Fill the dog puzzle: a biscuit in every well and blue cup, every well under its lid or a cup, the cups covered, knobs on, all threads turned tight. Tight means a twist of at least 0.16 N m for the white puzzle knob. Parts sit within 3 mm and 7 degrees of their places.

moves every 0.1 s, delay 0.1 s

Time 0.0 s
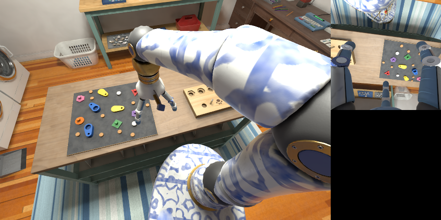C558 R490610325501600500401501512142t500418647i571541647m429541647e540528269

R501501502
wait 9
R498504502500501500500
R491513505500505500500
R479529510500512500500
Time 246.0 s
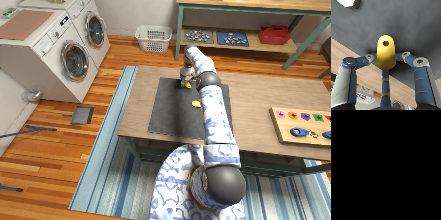C559 R536684421500600500400500495042t500470646i526516646m478513645e543603342

R519466487500509500500
R530471480500513500500
R537480476499516500500
R541487473499518500500
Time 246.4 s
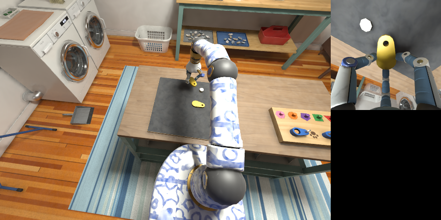C559 R546673415500600501400500510042t500470646i526516646m478513645e548586338

R542491473499519500500
R542493473499519500500
R541495473499518500500
R541497473499518500500
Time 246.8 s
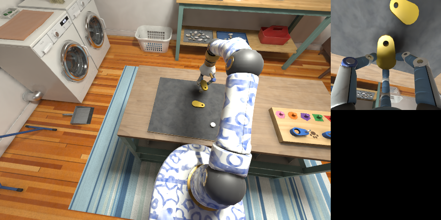C559 R564668403500600501407500537042t500470646i526516646m478513645e558572331

R541497473499518500500
R541498473499518500500m527486485
R541498473500518500500
R541499473500518500500
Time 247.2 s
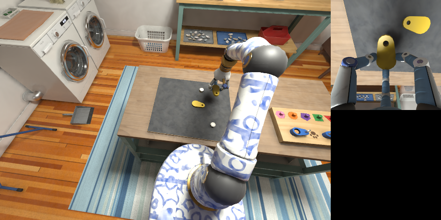C559 R581667391500600500421500561042t500470646i526516646m478513645e565564324

R541499473499518500500
R541499474499518500500i472477483m523489487
R540500473499518500500i473476483m522491488
R541500473499518500500
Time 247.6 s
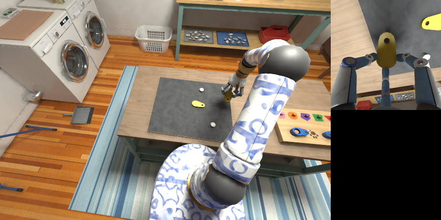C559 R599666380500600500441500580039t500470646i525519646m481510644e572560317

R540500473500518500500i474475483m522492489
R541500473500518500500
R541500473500519500500
R541500473499518500500
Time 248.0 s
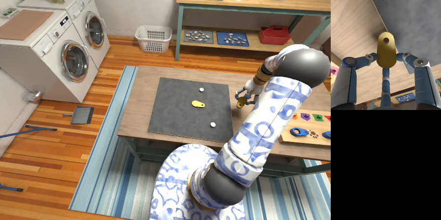C559 R619666366500600500469500595039t500470646i527518646m483511644e580559311

R541500473499518500500t500525489i473475483m520492490
R541500473500518499500
R540501473500518499500
R541500473500518500500i473474482m519492490
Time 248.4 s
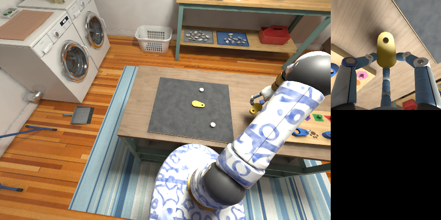C559 R635665356500600500492500600039t500470646i527518646m483511644e585560308

R541501473500518500500
R541501472500519500500
R540500473500519499500m517492491
R540501473500518499500
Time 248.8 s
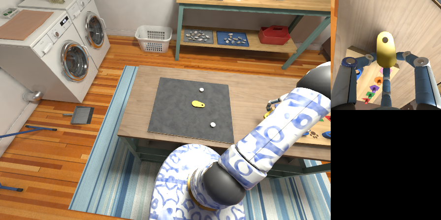C559 R655665343500600499524500597039t500470646i529517646m484511644e595565304

R541501473500518500500
R541501473500518500500m516492492
R539501473500517499500
R533501477501515499500
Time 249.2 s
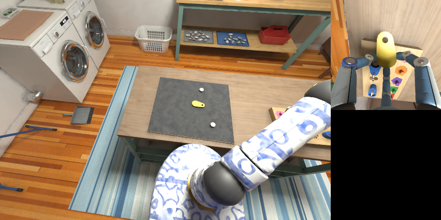C559 R672665331500600499549501587039t500470646i529517646m484511644e604572300

R526501482501512499500m515492493
R514502490500507500500
R504501497
R500501500
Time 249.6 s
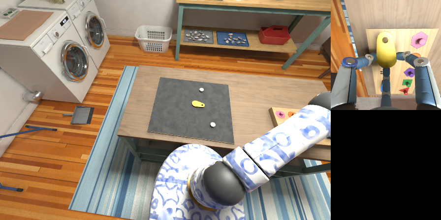C559 R679665326500600500559500581039t500470646i528517646m484511644e608577297

Rt501525488m514493493
hold
B500496500
B500487500
Rt501525489i471474482m513493494 B500478500
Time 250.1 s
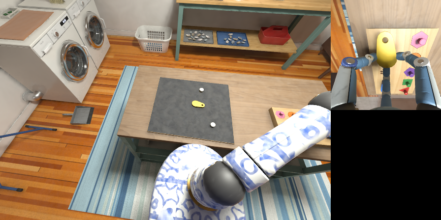C559 R680665326500600500558500581039t500470646i528517646m484511644e608577297

B500470500
B500463500
Rt501525488i471474481m512494494 B500458500
B500454500
